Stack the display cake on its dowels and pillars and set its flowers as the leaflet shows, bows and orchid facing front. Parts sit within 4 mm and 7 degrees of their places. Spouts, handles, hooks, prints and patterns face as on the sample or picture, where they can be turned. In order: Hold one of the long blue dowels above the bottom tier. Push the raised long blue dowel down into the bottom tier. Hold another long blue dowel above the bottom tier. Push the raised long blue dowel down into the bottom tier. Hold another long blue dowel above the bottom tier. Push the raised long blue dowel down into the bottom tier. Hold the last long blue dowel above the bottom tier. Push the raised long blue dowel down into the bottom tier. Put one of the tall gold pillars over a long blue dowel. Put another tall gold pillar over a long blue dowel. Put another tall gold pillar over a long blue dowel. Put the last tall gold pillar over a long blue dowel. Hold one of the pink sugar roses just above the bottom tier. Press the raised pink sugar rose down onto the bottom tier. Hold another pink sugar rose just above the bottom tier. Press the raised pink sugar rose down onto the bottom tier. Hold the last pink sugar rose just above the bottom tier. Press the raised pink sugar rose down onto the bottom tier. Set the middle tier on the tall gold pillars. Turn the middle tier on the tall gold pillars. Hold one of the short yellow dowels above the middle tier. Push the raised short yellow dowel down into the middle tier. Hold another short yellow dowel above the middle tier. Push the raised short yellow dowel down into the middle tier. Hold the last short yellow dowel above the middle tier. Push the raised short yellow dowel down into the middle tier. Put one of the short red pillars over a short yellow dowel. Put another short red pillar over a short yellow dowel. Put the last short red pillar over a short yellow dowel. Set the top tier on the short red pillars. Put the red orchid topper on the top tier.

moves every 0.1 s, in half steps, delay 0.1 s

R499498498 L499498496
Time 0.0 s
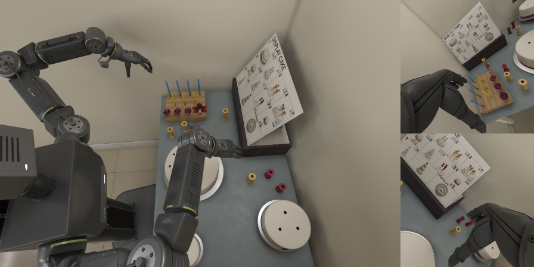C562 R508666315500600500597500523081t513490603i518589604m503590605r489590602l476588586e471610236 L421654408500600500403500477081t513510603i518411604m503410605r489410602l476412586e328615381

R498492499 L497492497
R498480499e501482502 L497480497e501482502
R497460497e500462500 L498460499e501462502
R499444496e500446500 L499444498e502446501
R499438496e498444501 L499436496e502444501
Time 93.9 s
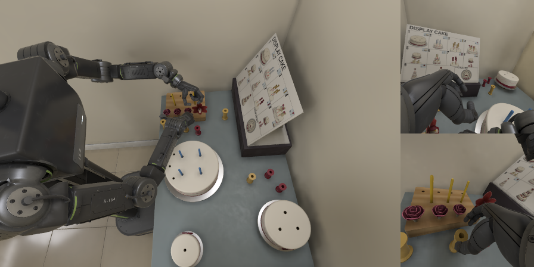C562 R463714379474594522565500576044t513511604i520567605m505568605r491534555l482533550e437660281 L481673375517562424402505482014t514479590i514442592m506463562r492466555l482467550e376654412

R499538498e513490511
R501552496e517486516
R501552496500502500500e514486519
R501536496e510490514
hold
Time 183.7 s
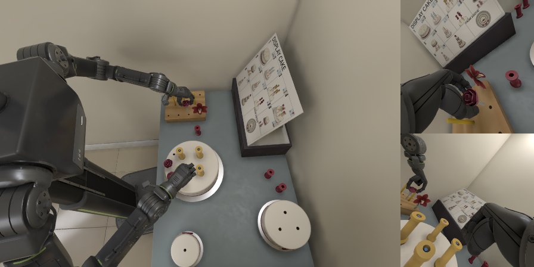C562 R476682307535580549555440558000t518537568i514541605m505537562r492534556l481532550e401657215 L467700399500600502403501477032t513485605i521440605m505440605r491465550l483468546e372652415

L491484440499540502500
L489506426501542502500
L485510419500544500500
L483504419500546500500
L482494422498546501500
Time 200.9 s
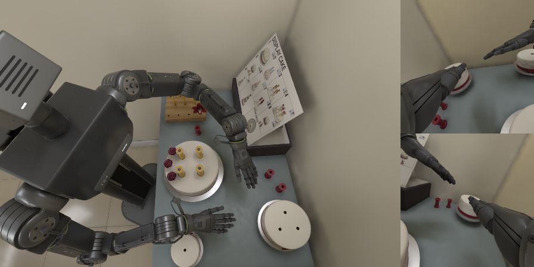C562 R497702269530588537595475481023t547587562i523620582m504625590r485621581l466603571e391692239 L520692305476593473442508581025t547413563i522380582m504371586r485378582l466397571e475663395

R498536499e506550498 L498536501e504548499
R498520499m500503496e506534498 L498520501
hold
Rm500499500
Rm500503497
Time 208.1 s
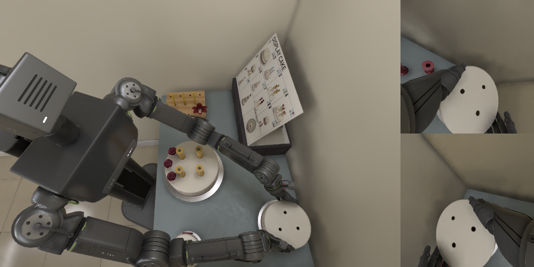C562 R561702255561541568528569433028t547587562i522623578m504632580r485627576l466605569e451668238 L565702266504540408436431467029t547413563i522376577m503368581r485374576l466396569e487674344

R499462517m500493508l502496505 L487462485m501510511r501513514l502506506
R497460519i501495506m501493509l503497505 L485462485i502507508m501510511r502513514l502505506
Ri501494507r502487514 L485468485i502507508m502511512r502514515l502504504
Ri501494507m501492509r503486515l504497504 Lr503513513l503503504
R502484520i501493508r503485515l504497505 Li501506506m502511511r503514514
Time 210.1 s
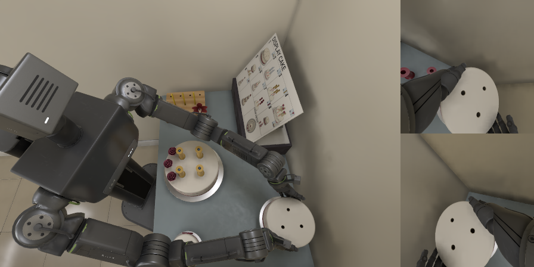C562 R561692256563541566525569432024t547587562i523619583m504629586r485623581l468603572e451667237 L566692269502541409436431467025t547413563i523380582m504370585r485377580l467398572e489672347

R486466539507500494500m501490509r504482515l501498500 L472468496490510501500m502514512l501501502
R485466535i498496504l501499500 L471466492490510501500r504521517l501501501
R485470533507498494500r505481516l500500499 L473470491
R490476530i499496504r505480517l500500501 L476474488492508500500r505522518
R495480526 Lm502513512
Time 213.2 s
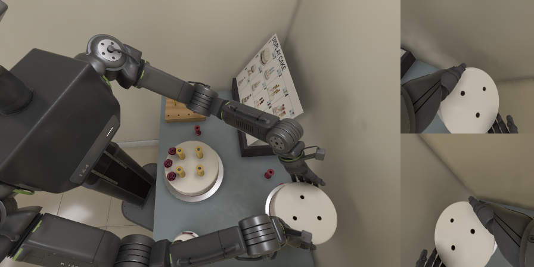C562 R558647260565542563523569431024t547587562i522620583m504628586r485622581l467602573e449630236 L563646272499541409435431470025t547413563i522380582m504371585r485377580l467396571e489632352

R502444522i499499501l500501496e507446510 L484446480e498450486
R500454523l500502496e505454511 L484456480i500501501e498458484
R500468523i499499501r506474519l500502495
Ri499499500l500500501 Lr506528520
hold
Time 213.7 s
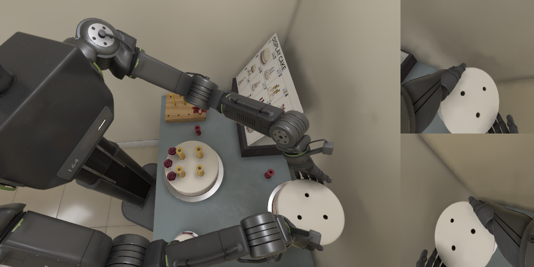C562 R558639260565542563523569431024t547587562i522620582m504629586r485622581l467604570e449621236 L563639272499542409435431469025t547413563i522380582m504371585r485377580l467396571e489623352

Rm500489510l500498504 Lm501515514
Ri499498502l500499501 Lr506527520
hold
Ri500498502
Li499500500 B495501500
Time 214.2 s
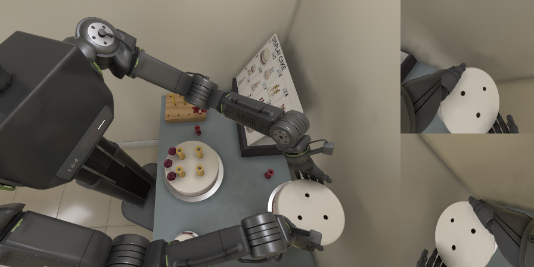C562 R558639260565542563523569431025t547587562i522620582m504629585r485623581l467603571e449621236 L563638272499542409435431469025t547413563i522380582m504371585r485377581l467396571e489623352

Rl500499501 B487502499
Rl500500501 L482484482 B475503498
Ri500499502r506473520 B465505497
B455506497
Rm500489511l500500499 Lr506527520 B447507497
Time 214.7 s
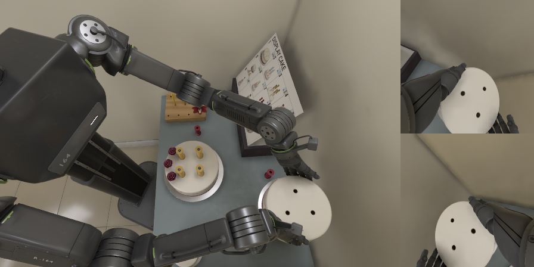C562 R548639264566542563522569431025t547587562i522620582m504629585r485623581l466604571e441621240 L553639276498542409434431470025t547413563i522380581m504371585r485377581l467396571e481624356

Ri500499501l500499500 Li500500501 B440508496
Ri500500501 B436509496
B432510495
Li500502502 B430510495
Ri500500501r506473520l500501499 Li500503503 B430510495
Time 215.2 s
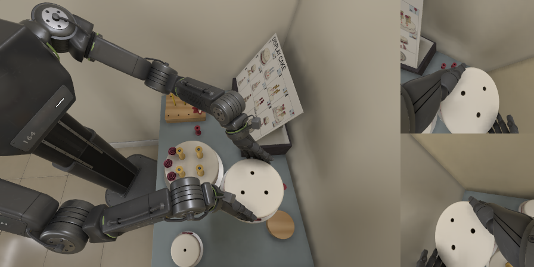C562 R518639278566542562521569431025t547587562i522621581m503629586r485623581l467603572e412621255 L524638291497542409434431471026t547413563i522379581m504371585r485377581l467396571e455623370

Ri500499501l500501498 Li500502502m502516513 B432509496
Li501499499 B435509496
Ri500499501 Li501500499 B440508496
Ri500498502 Li500499499m501516514 B447508496
Ri500499501m501489510l500501498 Li499500500 B455506497
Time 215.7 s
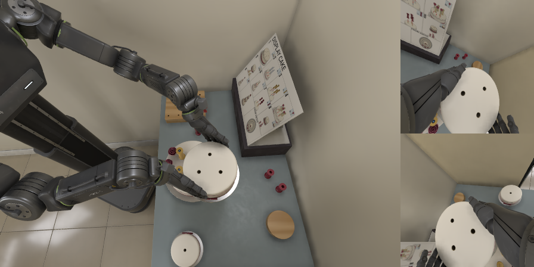C562 R487638293568541561520569430025t547587562i523621581m504629586r485622581l467603572e381620272 L493638306495541409434431472025t547413563i523380581m504371585r485377581l467396571e425623386

Ri500498501l500501497 B464505497
Ri500499500l500501496 Li500501501m502517515 B474503498
Ri500499501l499502495 B485502499
Ri500499499l500501497
Ri499499500m501490509l500500501 Lm502516515
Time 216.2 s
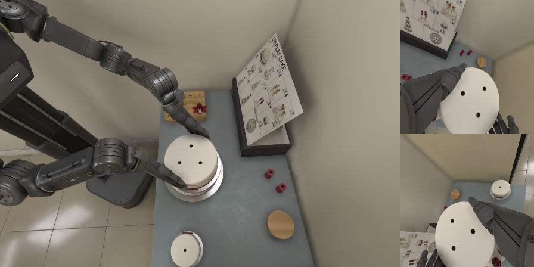C562 R474638300568541560520569430025t547587562i523621582m504628586r485622581l466604569e366620281 L480638312495542409434431472025t547413563i522379581m503371585r485377581l467396571e411623394

Ri499499499l500501501 Lr507526520
Ri499499500l500499502
Ri500500498r506474519l500498502 Lm502516514
Ri500500498 Lm501515514r506527520
Ri500501496m500490510 Lm501516514
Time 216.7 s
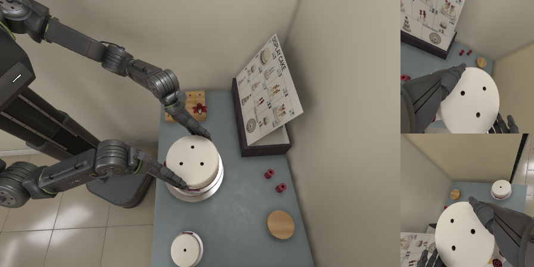C562 R476639299568541560520569430025t547587562i523621581m504628586r485622581l466603571e366621280 L481639312495542409434431472026t547413563i523379581m504371585r485377580l467396571e411623394

hold
Ri500502496m500490510 Lr506527520
Ri500499502 Lm501516514r506527520
Ri500497504
Ri500498503r506473520
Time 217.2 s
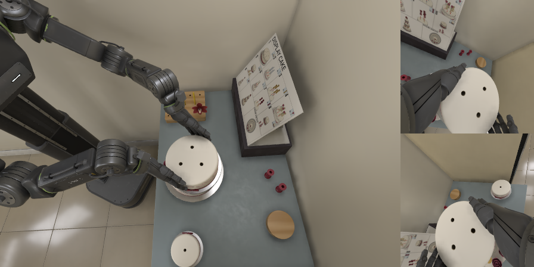C562 R476639299568542561520569430026t547587562i523622579m503629585r485623580l466603571e366621281 L481638312495542409433431472025t547413563i523379581m504371586r485378581l467396571e411623394

Ri500500501
R498492530506498492500i500500501m501489511r506472520 L480494487490506501500
R494504537l500500501 L480506495490508501500
R490516546509502493500 L476516505490512501500m501516513
R488522551509502493500 L476522509490514501500
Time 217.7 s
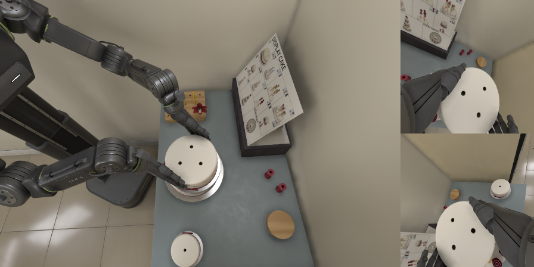C562 R475640300569542560519569430025t547587562i523621581m504629585r485623580l466604571e365622281 L480639313494541409433431473025t547413563i523379581m504371586r485378581l467396571e410624395

R487524556509504493500l501500500 L472526512490514501500
R487526556506506492500 L473528514492514502500
R487526556506506492500e495516526 L472530512492516502500m501517514
R487526556506508492500m501489511l500499500e497510518 L472530512492516502500
R489526555507508494500l500500499e499508517 L472530512490516503500
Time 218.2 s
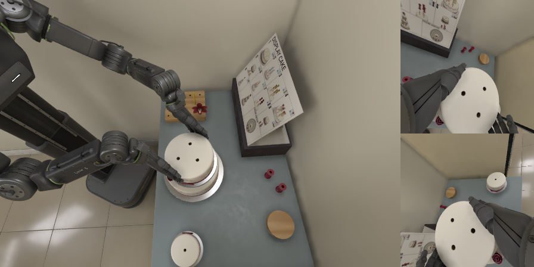C562 R471649308573541554514569429025t547587562i523621581m504629585r485623581l467603572e362627285 L478648320487541410431431478025t547413563i523380581m504372586r485378581l467396571e408628401

R489528555509506493500r506473520e501506516 L472530512490516503500m500517514
R488528553506506492500m501489510e501504516 L472530512490516503500
R488526553506504492500m500490510e501504518 L472530512492516500500m500517515
R489524551506504492500m500489510e503502518 L471528508492514502500
R493520548508502492500l499500498e506498513 L473524506492512502500
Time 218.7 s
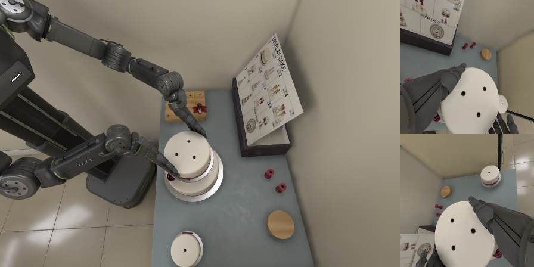C562 R468657314577542549509568428025t547587562i523621581m504629586r485622581l467603572e360630287 L476656326480541411430431484025t547413563i523380581m504372586r485378581l467396571e405630406

R496510538l499500498e508494508 L477514498
Rm501489510l500500498
R504488522506496492500l500501497 Lm500517514
Rl500501496 Lr505527520
Rl500502496
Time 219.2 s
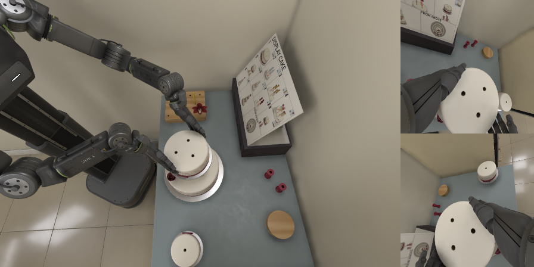C562 R467662318578541546506569428025t547587562i523621581m504629585r485623581l466603572e360630287 L474661329478541412429431486025t547413563i523380581m504372586r485378581l467396571e403631408

Rl500501497
Ri499499500l500499502 Lm501516514
Rl500500501
Rl500499503 Lr506527519
Ri500501500m501488511 Lm501516514
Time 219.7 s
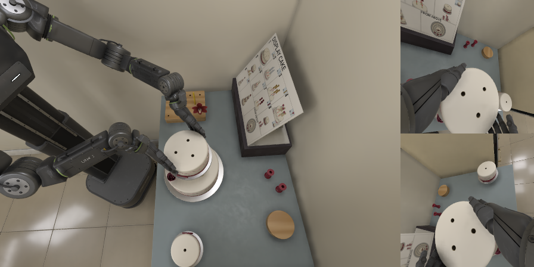C562 R467662318578541546506569428025t547587562i522620581m504629585r485623580l466604570e360630287 L474661329478541412429431486025t547413563i523380581m503372586r485378581l467396571e403631408

Ri500501499
Ri500499501l500500499
Ri500499501l500499500 Lm501515513r507526519
R505490517 L482496480490506503500
R507498517m501488512 L483504478
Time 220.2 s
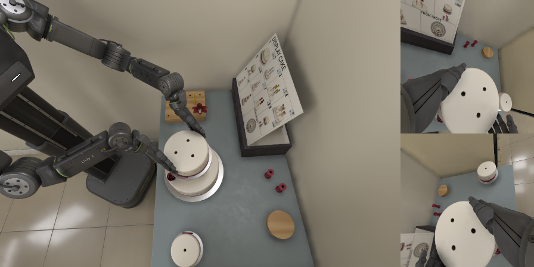C562 R466662318578542546506569428025t547587562i522621581m504629585r485623580l466603572e360630287 L474661329478541412429431486025t547413563i523380581m504372586r485378581l467396571e403631408

R507506517506496492500 L483510478
R507506517 L483510478
R505504519l500500499 L482508480
R505500519l500500498e510492506 L482506480m501514513
R505500519e512490505 L482506480
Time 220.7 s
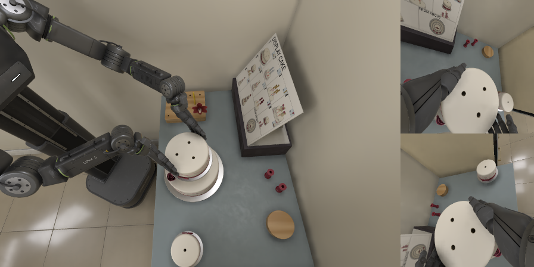C562 R467666318578542546506569428025t547587562i522621581m504629585r485623581l466603572e360631288 L475665329477541412429431486025t547413563i523380581m504372586r485378581l467396571e403632407

R505500517m500488511l500500498 L482506480
R505500517l500500498 L481502478m500514513
Rl500501497 Lr505527519
Rm497489510l499502496 L483498478
Rl499502495 Lm499514512r504527519
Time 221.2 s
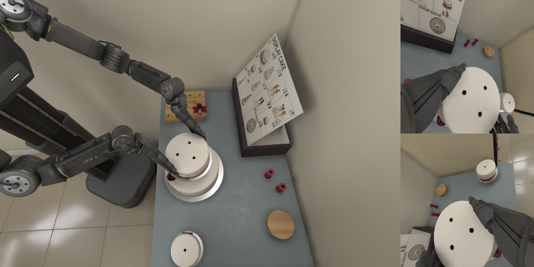C562 R466667318579542545506568427025t547587562i522620581m507628586r489622581l467603572e360630288 L474667329478541412428432486025t547413563i523379581m505371586r487378582l467396571e403632406

Rm496489510r502474519l499503495
Rm495489510r501474519l500501498 Lm498513512r503526519
R506494515509496493500 L484496482
R504496513507496494500m494490510r500474519 L485496485493504504500r503525519
R501496510505498496500m494490510r500474519l500501499 L489496491495502504500m498513511r503525519
R498496507505498496500m494490509r500474519 L490498494497502503500m497512511
R495496505505498496500m494491508r500475518 L493496498497502503500r502524517
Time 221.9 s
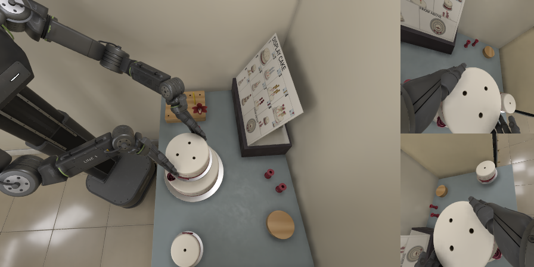C562 R466667317579543544505567426024t547587562i522620581m506627588r487621583l467603572e361630288 L475667329478542412428432485024t547413563i523380581m505373588r487380583l467396571e403632406

R492496502505498496500m494492507r500477516l499501498 L494496500497502503500m497510508r502524516
R490496503m494493506r500478515 L495496504m497508506r502523515
R489496499m495496503r500478514 L497494503m497505504
R489494497509498493500m496498501r500481513l500501499 L500494506m498505503r503518512
R486492494510496493500r500483511l500501499 L500492508493504504500m498503502r503516510
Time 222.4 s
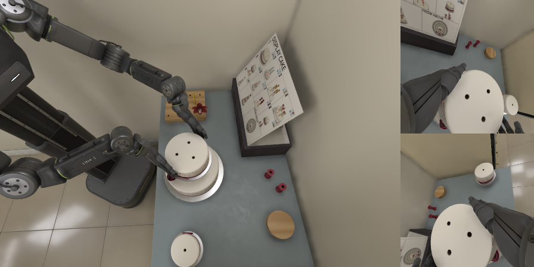C562 R465668316578544544504566425021t547587562i522620581m501621593r486614589l466603572e359631287 L476667331478543412428432485021t547413563i523380581m503379594r486387590l467396571e403632407

R485492492510496493500m501504497r500485510 L501492510491504505500r503514508
R487490491510496493500m504507494r500488508l500501498 L501490510491504505500m500498498r503511506
R490492494509498493500m504507493r500491506 L500492506493504504500m502493494r502508505
Rr500494504 Lm502492493r502505503
Rr501496502l500501499 Lr501502502
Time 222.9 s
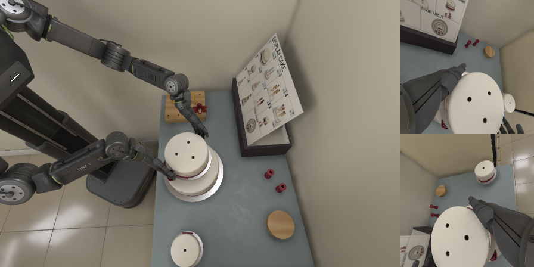C562 R463667314579539547508570429024t547587562i522620581m502626588r485609594l467603572e356633283 L477667334475539411429430489021t547413563i523380581m502379593r487392594l467396571e404631408

Rm501501499r501498501 Lm501496496r501501501
Rr501499500 Lm500497497r500499500
Rr501500500l500501499 Lr500498498
Rr501501499 Lr500497497
Rr501502498 Lr500496496
Rr501503497 Lr499493494
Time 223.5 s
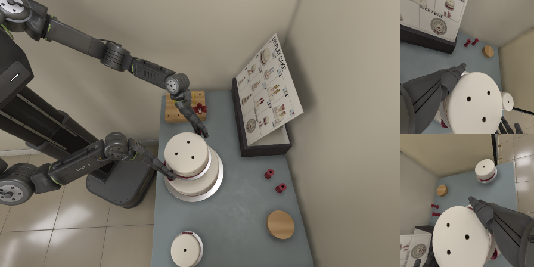C562 R463666314579538548509570430025t546587562i522620581m504629586r486611592l467604570e355633283 L477666334474538411430430490025t547413563i523380581m503372586r487389592l467396571e404631407

Rr500506494 Lr499492493
Rr499508493 Lr499493494
Lr499496496
Rr499504496
Lr499498498
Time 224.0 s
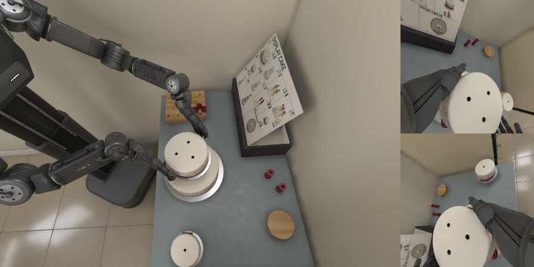C562 R463666314579538548509571430025t546587562i522620581m504629586r486619585l467605570e356633283 L477666334474538411430429491025t547413563i523380581m503372586r486379583l467396571e404631407

R495498497
Rr500501499
hold
Lr500501501
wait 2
R498478499 L498480499
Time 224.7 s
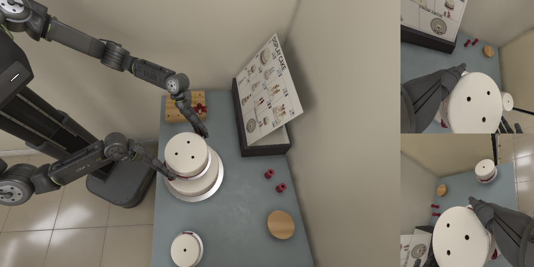C562 R462666314579538548509571430025t546587562i522620581m504629586r485622582l467605570e355633283 L477666334474538411430429490025t547413563i523380581m503372586r485378581l467396571e404631407

R498456499e509488487 L496460499
R498436499e512482482 L496440501
R495426497500498500500 L496430501
R482424488500490500500 L496420499498496499500
R468426474499480502500 L495414497495490497500
